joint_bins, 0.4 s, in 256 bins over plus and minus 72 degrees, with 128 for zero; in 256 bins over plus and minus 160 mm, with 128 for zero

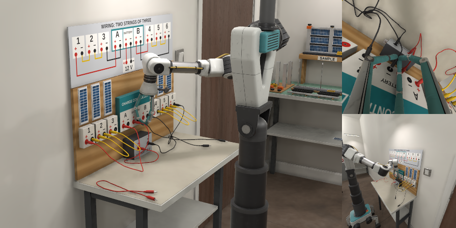R joints 53 40 -63 99 57 -90 -44, 614 -211 957, 13 1 -99, -9 100 0, 3, tips 0 -11 199, 2 3 198, -7 6 199. Torso joints 513. Base. Camera -625 1631 1631, 49 -83 -27, -86 -51 0

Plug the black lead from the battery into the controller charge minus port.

123 134 129 139 118 135 133 17 128 135 125 119 122 123 137 122 123 128 128 128 128
